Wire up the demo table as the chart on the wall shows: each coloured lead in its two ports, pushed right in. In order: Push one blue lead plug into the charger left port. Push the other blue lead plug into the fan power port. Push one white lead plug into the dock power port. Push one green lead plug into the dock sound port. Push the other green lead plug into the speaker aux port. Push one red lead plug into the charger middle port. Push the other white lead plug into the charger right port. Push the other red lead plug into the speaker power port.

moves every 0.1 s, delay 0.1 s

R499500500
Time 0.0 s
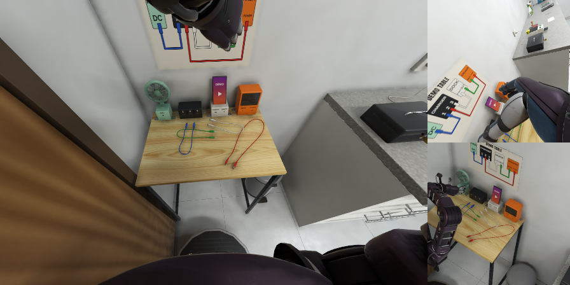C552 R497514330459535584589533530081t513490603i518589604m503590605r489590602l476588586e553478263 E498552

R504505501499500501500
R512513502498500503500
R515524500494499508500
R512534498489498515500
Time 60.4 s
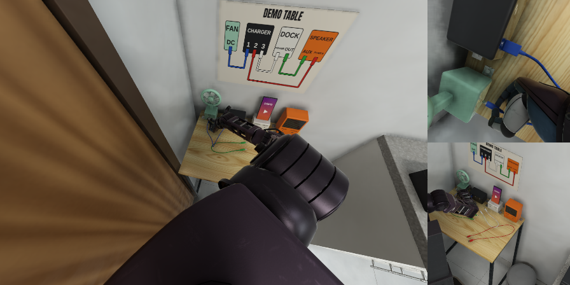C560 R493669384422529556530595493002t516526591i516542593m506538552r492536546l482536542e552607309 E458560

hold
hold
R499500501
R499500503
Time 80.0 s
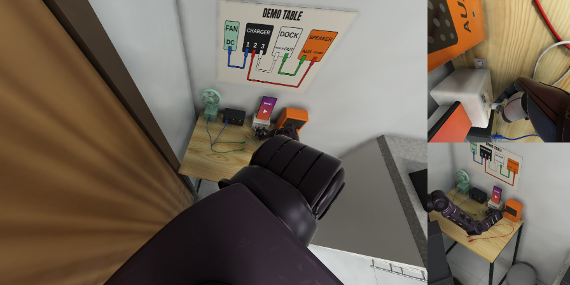C560 R564666372442510581490598481000t506542600i513552606m506538553r492536547l482535543e570610282 E458560

R498493508t511521488
R498493508
hold
Rt511520488i510457472
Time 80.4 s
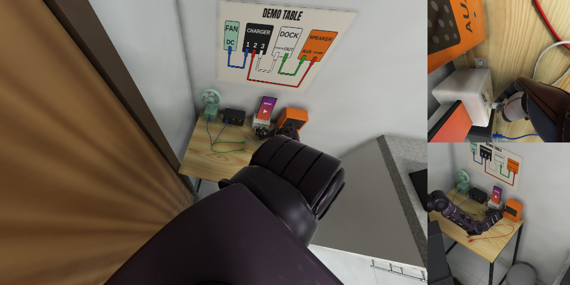C560 R564666372442510581490598481000t507543600i513554607m506538553r492536547l482535543e571610282 E458560

hold
hold
R498494508
R498493509
hold
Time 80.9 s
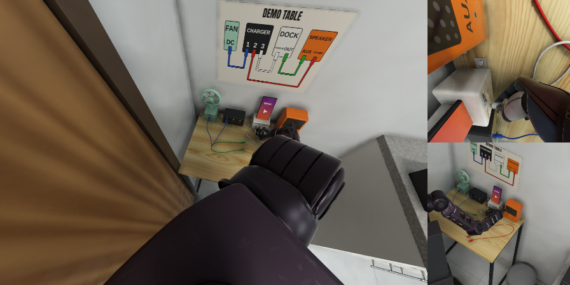C560 R564666372442510581490598481000t507543600i513554606m506538553r492536547l482535543e571610282 E458560

Rt511524484i510457474
R498494509
hold
R498494509
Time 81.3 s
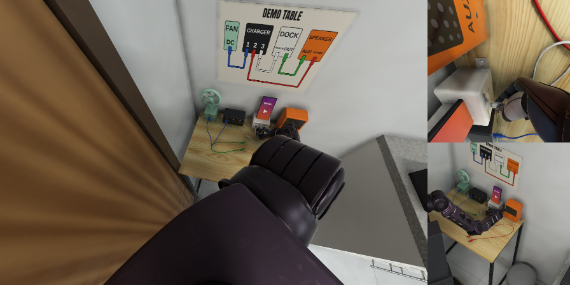C560 R564666372442510581490598481000t506544599i512555607m506538553r492536547l482535543e571610283 E458560

Rt511522486i510456473
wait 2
R498494509
hold
R498494509
hold
R498493510
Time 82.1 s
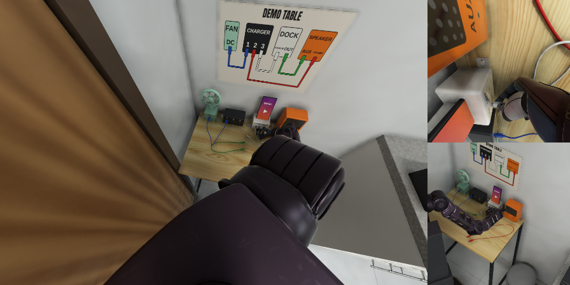C560 R564665373442510581490598481000t506545599i512556607m506538552r492536547l482535543e571610283 E458560

hold
hold
hold
hold
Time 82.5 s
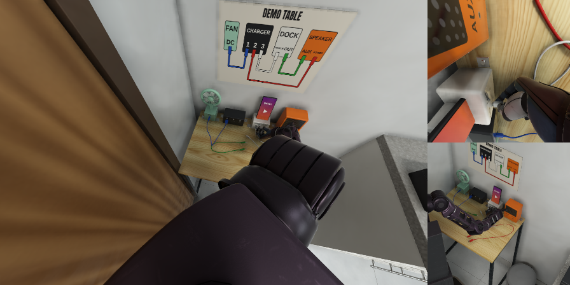C560 R564665373442510581490598481000t506546599i512556607m506538552r492536547l482535543e571610283 E458560

R498494509
R498493508
Re496502505
R499493509
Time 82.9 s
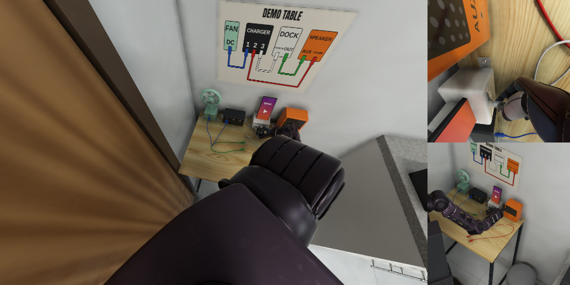C560 R564665373442510581490598481000t507546598i512557607m506538552r492536547l482535543e570610283 E458560

hold
R499494509503501500500
hold
hold
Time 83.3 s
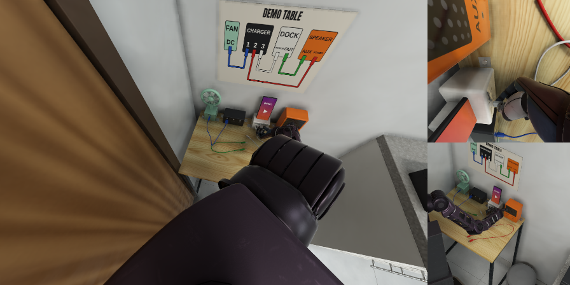C560 R564665373442510581490598481000t507546598i512557607m506538552r492536547l482535543e570610284 E458560

R498501504t505511494i504474491
R498508499t501500500i500499500
R499507498t501499500i500503500
R501502497t501498500i499507500
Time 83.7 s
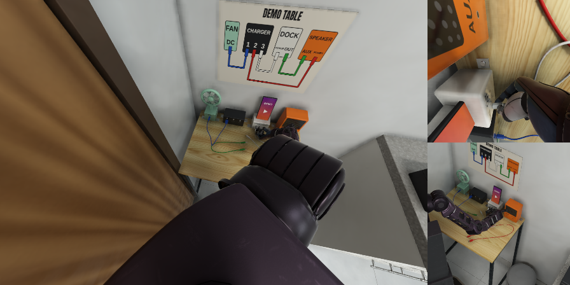C560 R564667373443508582489598483000t504542600i512555607m506538553r492536547l482535543e569611283 E458560

R503498494t504489502i500509499m500500502r500500501l500500501
R505495491t507483503i500502499m500500504r500500503l500498504
R503490488503499502500t508480503i500498499m500500505r500499504l500499503
R499487486505498506500t504488503i500496500m500500505r500498506l501498504
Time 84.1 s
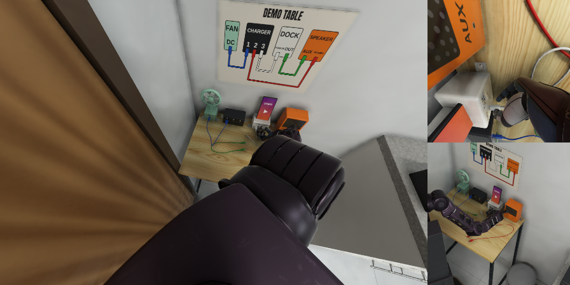C560 R566665369442506581488598484010t511526603i512561606m506538556r492536550l482534546e571611278 E458560

R495487485509498512500t502495502m500500505l501499503
R492487484512498519500t500500501i500498500m500500502
R488487481511501524500m499500502
R486488480508504525500r500500501l500500501
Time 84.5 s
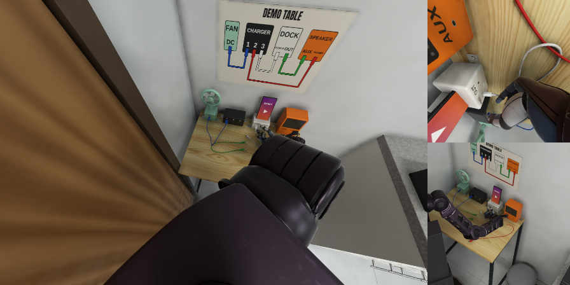C560 R563658362443480580464593498014t512522605i512558606m506538560r492534554l482533549e567614273 E458560

R490492486505503517500l500500501
Rm500500501
R498499500
hold
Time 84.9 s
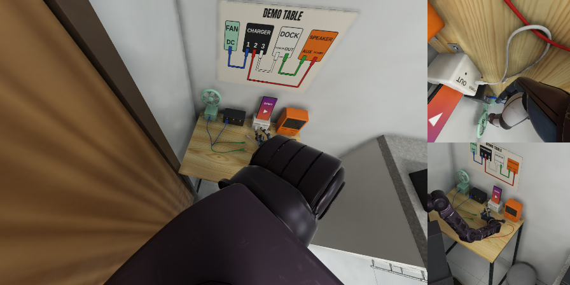C560 R562656358450468580450587503013t512522605i512558606m505537561r492534555l482533550e564616271 E458560

Rm500499501
Rt500496501i500504501
Rt500487501i500514501
Rt500476501i500524500
Rt500473498i500525497
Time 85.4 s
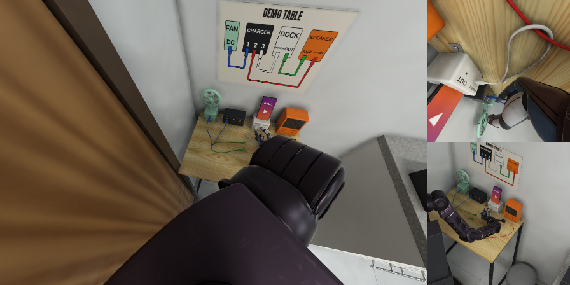C560 R561656359449468580450587503025t512514606i512567607m505536562r492534555l482533550e564616271 E458560

Rt501480497i501517497
hold
hold
hold
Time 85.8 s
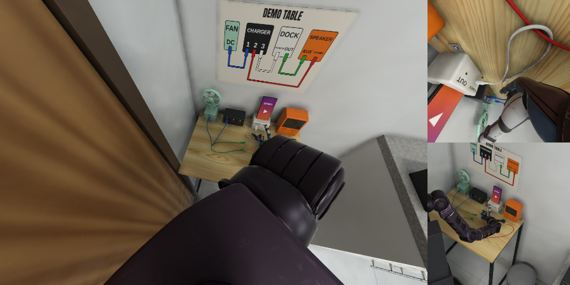C560 R561656358449468580450587503058t513491604i513587605m505536562r492534555l482533550e564616271 E458560

hold
hold
R489496489488503503500t500505501i500495501
R481492480476507505500t500511498i500489497e504497456
R480492478473507498500t500515492i500488494e513490459
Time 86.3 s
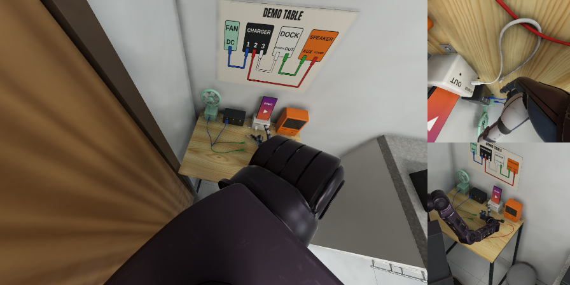C560 R558655354454481587447584490052t513495604i513582605m505536562r492534555l482533550e565616260 E458560

R483495482474504489500t500513488i500487487e525481474
R486497488475501483500t500511488i500490489e530477491
R487499492477500480500t500511493i500490493e529479504
R488500493478500478500t501510497i501490498e523484514
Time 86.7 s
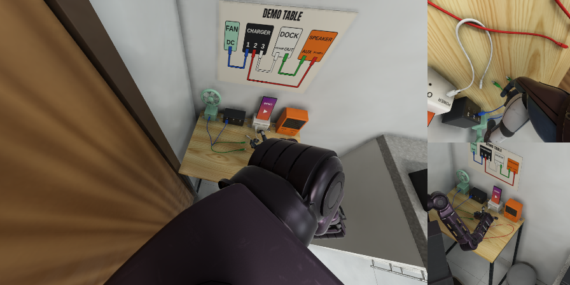C560 R553655349458518589462585464030t513510592i513568592m505536562r492534555l482533550e573609254 E458560

R488501493479499477500t500506499i500495500e515490522
R489502494480499476500i500495500e510492531
R489503496481499475500i501496500e514487543
R489504497481500475500e516479556
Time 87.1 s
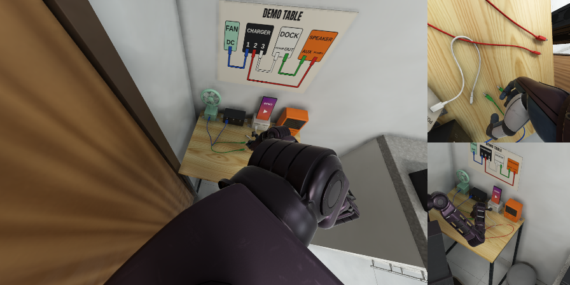C560 R548657346472560575496577437018t513518590i514559592m505536562r492534555l482533550e583602267 E458560

R489505497481500475500t500502500i500498500e511475566
R489505497482501477500e503471571
R489506497483501480500t500504499i500496498m500500499e495464576
R492505497485502482500t501502500i500499500m500501500e487464571
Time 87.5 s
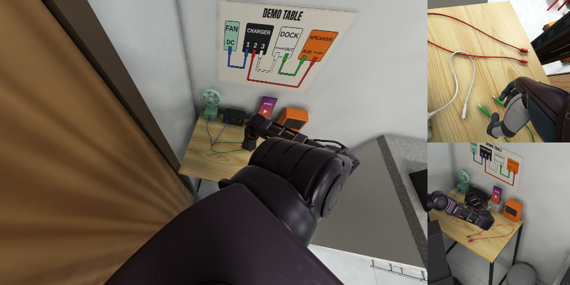C560 R544660344494580559516559421015t513519590i514557591m505536562r492534555l482533550e585594288 E458560

R495504498487502485500t501503499i501497499m500501500e481471557
R495504499489502489500t501500501i500502501m500500501e478480543
R495504499490503490500e475484537
R495504498490503489500e472487533
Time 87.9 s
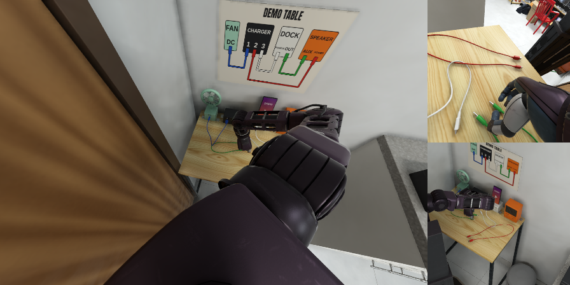C560 R543663342516589543525538411013t514522590i515557591m505537562r492534555l482533550e575580317 E458560

R496505498489503489500e470490529
R495506498489504489500e466493527
R494506498489504489500e463495524
R494507499489504489500e459498522
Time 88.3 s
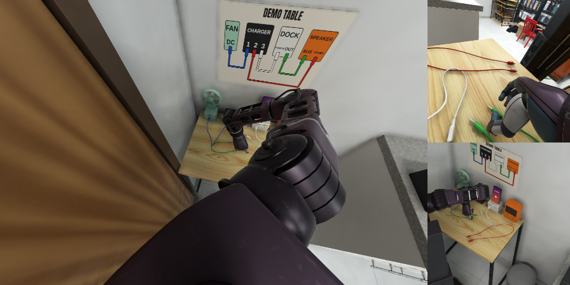C560 R542665341531591529525522406013t514521591i515557592m505537563r492534555l482533550e565578326 E458560

R494509499487506488500e452503519
R494510499488507488500e447507515
R494512500492504492500e458509507
R496513499496502496500e473511500
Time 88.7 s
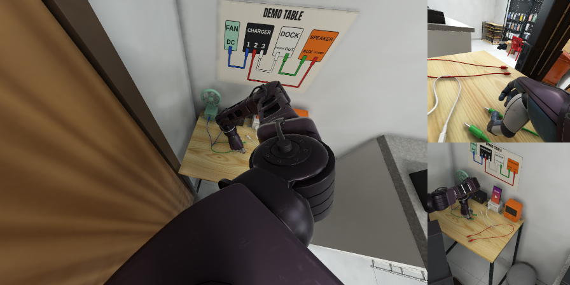C560 R540670341548587510519501402013t514521591i515557592m505537563r492534555l482533550e541580334 E458560

hold
R500502497
hold
hold
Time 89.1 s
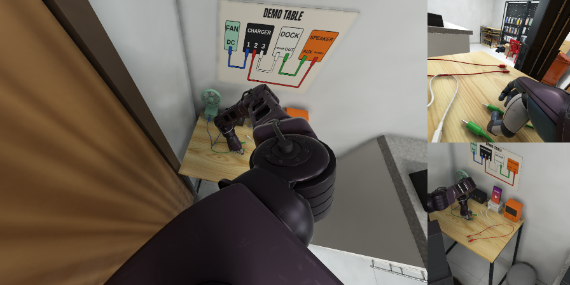C560 R539672340549587508518499402013t514521591i515557592m505537563r492534555l482533550e538582334 E458560

hold
hold
R501499499
hold
hold
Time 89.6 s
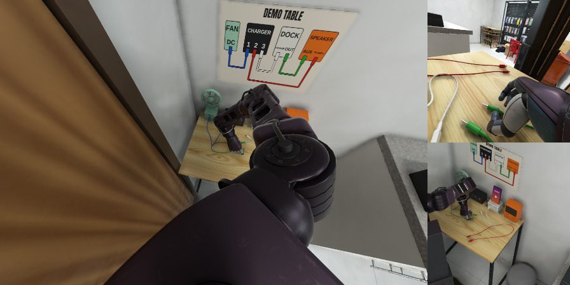C560 R540672340549587508518499402013t514521591i515557592m505537563r492534555l482533550e538581334 E458560

hold
R500505498501500499500
R501510498
R501511499e490507498
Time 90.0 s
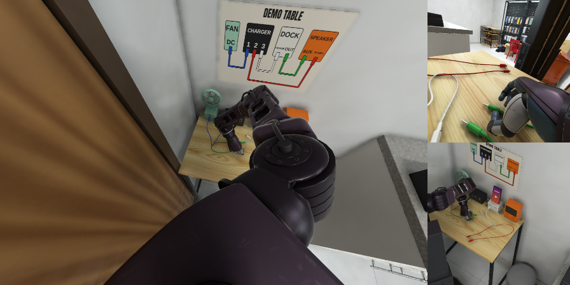C560 R540674340550586509518500402013t514521591i515557592m505537563r492534555l482533550e537583333 E458560

R499508499e490505499
R499504500e494503499
R500502499
R500501499
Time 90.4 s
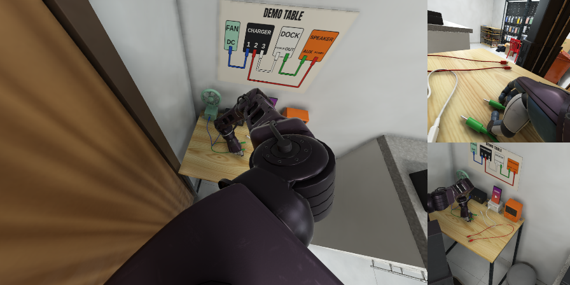C560 R540677340550586509518500402013t514521591i515557592m505537563r492534555l482533550e534585333 E458560

hold
hold
hold
Rt500505500i500495500
hold
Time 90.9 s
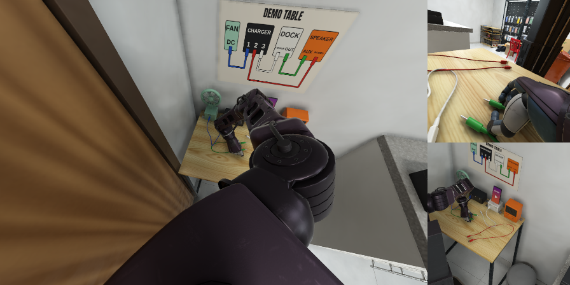C560 R540677340549586509518500402013t515521591i515557592m505537563r492534555l482533550e534585333 E458560

hold
Ri501495500
Rt500502500i501495500
Rt499497500i500495500
